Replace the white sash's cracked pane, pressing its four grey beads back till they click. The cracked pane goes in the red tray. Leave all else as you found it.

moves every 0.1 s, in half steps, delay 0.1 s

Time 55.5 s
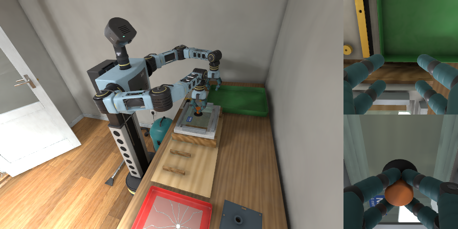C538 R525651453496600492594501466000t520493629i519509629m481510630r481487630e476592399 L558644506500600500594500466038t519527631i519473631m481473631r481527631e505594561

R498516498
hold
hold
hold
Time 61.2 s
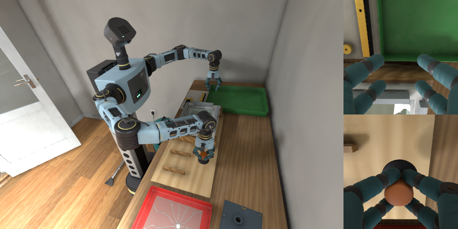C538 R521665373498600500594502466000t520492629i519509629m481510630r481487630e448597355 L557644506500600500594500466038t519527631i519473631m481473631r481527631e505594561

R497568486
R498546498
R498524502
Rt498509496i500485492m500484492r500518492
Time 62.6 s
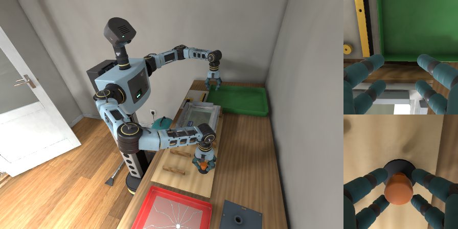C538 R521676370499600499594501466032t520475631i519523631m481523631r481476631e448603355 L558644506500600500594500466038t519527631i519473631m481473631r481527631e505594561

Rt499501500r500499500
R498500500r500501500
hold
hold
hold
R498500502
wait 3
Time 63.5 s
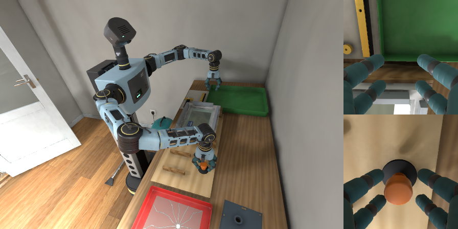C538 R521676370499600500594501466038t518473631i519528631m481527631r481473631e448603355 L558644506500600500594500466038t519527631i519473631m481473631r481527631e505594561

R498480502 L497500490
R498458502 L494502478
R498420500e494464494 L492504463
R498396504e496454496 L489504453
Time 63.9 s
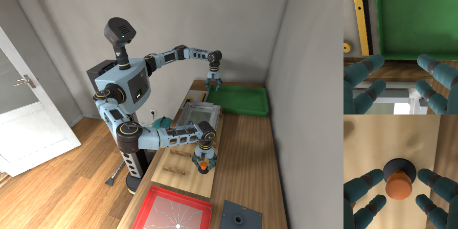C538 R521672370499600500594501466038t518473631i519528631m481527631r481473631e448602354 L557645504500600500594500466038t519527631i519473631m481473631r481527631e505594561

R493386520 L488506441
R487396545 L487506431
R480430581 L487510423
R476464613 L488510419
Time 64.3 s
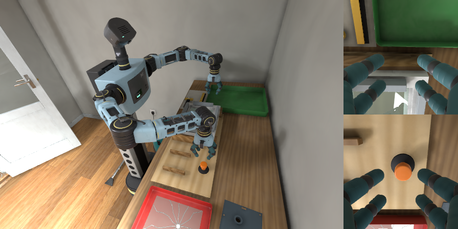C538 R520655375499600499594500466038t518473631i519528631m481527631r481473631e446594353 L556646493500600500594500466038t519527631i519473631m481473631r481527631e508595555

R471488632 L488510417
R468496638e531492522 L486510417
R466500640e540492531 L484510415
R466500640e546490537 L484510415
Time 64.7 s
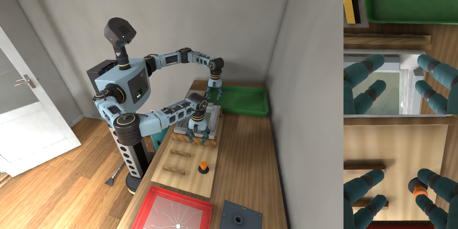C538 R515652396499600499594500466038t518473631i519528631m481527631r481473631e449592355 L554648479500600500594500466038t519527631i519473631m481473631r481527631e513595546

R468502642502500498500 L486510415
R468500642 L486508415
R468502642 L486510417
R466500642 L486510417
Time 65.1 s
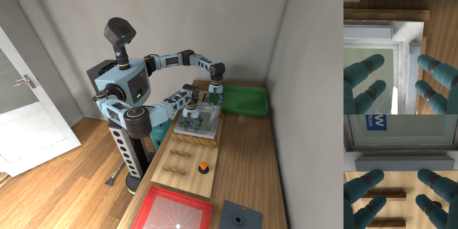C538 R510652419500600499594500466038t518473631i519528631m481527631r481473631e457591362 L552649465500600500594501466038t519527631i519473631m481473631r481527631e516596534

R468500640 L486510419
R468500640e558498586 L485510423
R468502638 L487510433
R469502630 L490512443
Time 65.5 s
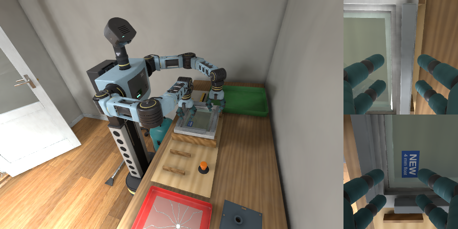C538 R505652443500600499594500466038t518473631i519528631m481527631r481473631e467591375 L551651451500600500594501466038t519527631i519473631m481473631r481527631e517597521

R475508607 L491514455
R481512575 L492514467
R489510541 L493510479
hold
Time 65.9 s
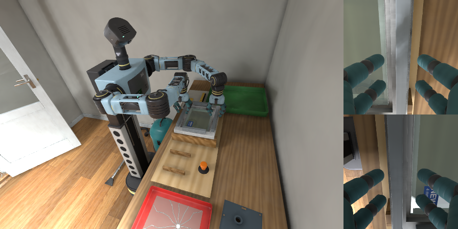C538 R501654460500600499594500466038t518473631i519528631m481527631r481473631e474592388 L550654444500600500594500466038t519527631i519473631m481473631r481527631e516598513

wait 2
R498500500
hold
R496506500t500505500i500495500m500494500r500505500 L498504500t500494500i500505500m500505500r500495500
R496518500 L498516500500502500500
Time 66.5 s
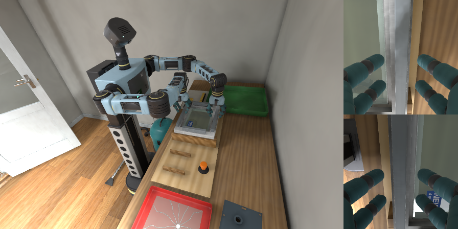C538 R500654461500600500594500466038t518473631i519528631m481527631r481473631e474592390 L550654443500600500594500466038t519527631i519473631m481473631r481527631e516598512

R496528500t500505500i500495500r500505500 L498526500t500494500i500505500m500505500r500495500
R496530500t500505500i500495500m500494500r500505500 L498530500t500494500i500505500m500505500r500495500
R496524500t500505500i500495500m500494500r500505500 L498524500t500494500i500505500m500505500r500495500
Rt500505500i500495500m500494500r500505500 Lt500494500i500505500m500505500r500495500
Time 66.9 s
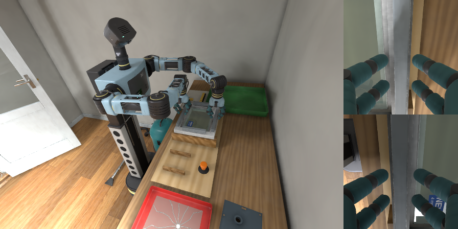C538 R500658461500600500594500466027t518479631i519522631m481521631r481478631e474594390 L550658443500600500594500466026t519520631i519478631m481478631r481522631e516600512

Rt500505500i500495500m500494500r500505500 Lt500494500i500505500m500505500r500495500
Rt500505500i500495500m500494500r500505500 Lt500494500i500505500m500505500r500495500
Rt500505500i500495500m500494500r500505500 Lt500499499i500505500m500505500r500495500
Rt500500499i500495500m500500499r500501500 Li500499500m500499500r500495500
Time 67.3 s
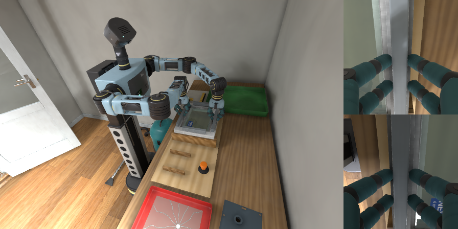C538 R500660461500600500594500466016t518484631i519517631m481516632r481483631e474595390 L550660443500600500594500466015t519514632i519483631m481483631r481516631e516601512

R498496500t500505498i500493497m500492496r500507497 L498496500t500495498i500504498m500504498r500496498
R498490500t500510496i500486494m500484493r500515494 L498490500t500489497i500511496m500511496r500489496
R506486496502500498500t500514494i500481491m500478490r500521490 L492486503502500498500t500486495i500520492m500519492r500483492
R518484495504500496500r500520491 L477482510504500498500t500486494i500522490m500521491r500482491
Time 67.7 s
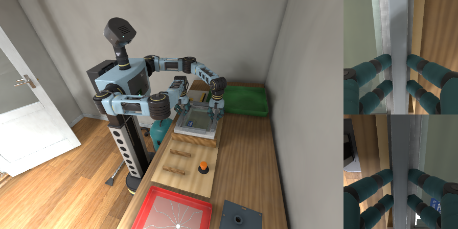C538 R500659461500600500594500466013t518485631i519515631m481514631r481485631e474595390 L550659443500600500594500466014t519513631i519483631m481483631r481514631e516600512

R531486492508500497500m500480491 L465486518508500497500
R539490491508500497500e497500490 L459490519508500497500
R533496490508500497500t500512495e497498492 L465494518508500497500i500521491r500483492
R521498493 L477496510
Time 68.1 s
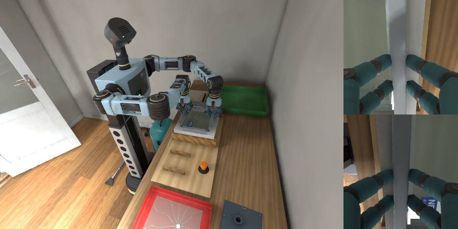C538 R504657460501600503594500466012t518486630i519515631m481514631r481485631e474595388 L546657445502600503594500466012t519512631i519483631m481484631r481513630e517599515

hold
hold
hold
hold
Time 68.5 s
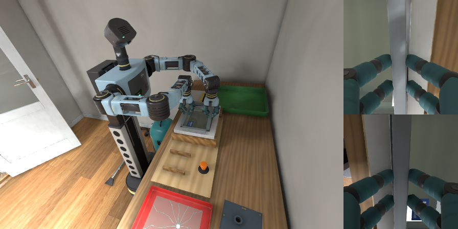C538 R507657460502600506594500466012t518486630i519515631m481514631r481485631e474594388 L543657447502600505594500466012t519512631i519483631m481484631r481513630e517599516

R496510500500498500500t500511496i500483493m500482493r500517493 L498510500502502502500t500488495i500519492m500518492r500485493
R496520500500496500500t500510496i500485493m500483493r500516493 L498520498502506502500t500489496i500518493m500517493r500486494
R494520494t500509497i500485494m500484494r500515494 L497520492t500490496i500517493m500516493r500487494
R495512490i500486494m500485494 L495512488i500516494m500515494r500487495
R495508490494498502500r500514494 L495508490494502502500t500490496
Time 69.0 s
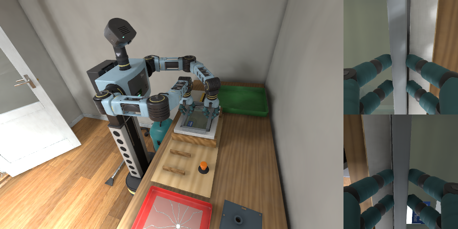C538 R507659459502600505595500467012t518486631i519515631m481514631r481485631e474595388 L543659446501600506593501464012t519512631i519483631m481484631r481513631e517600515

R494508496490500503500t500509497i500487495 L496508496490500503500t500491497r500488495
R492510503490500503500 L504508500490500503500i500515494m500514495
R489508507t500508497m500486494 L508508501
R492506505r500513495 L506506500
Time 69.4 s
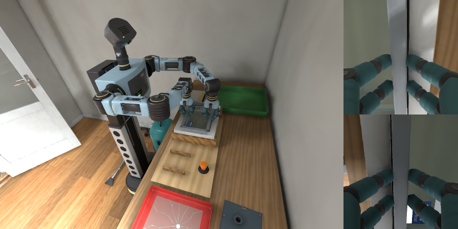C538 R507661459501600501595500468013t519486631i519515631m481514631r481485631e474595389 L543661445500600502593501463013t519512631i519483631m481485631r481514631e517601516

hold
hold
hold
Rt500504499i500494498m500493498r500507498 Lt500495499i500508498m500507498r500494498
Rt500499500i500499500m500499500r500499500 L498498502t501500500i500501500m500501500r500501500
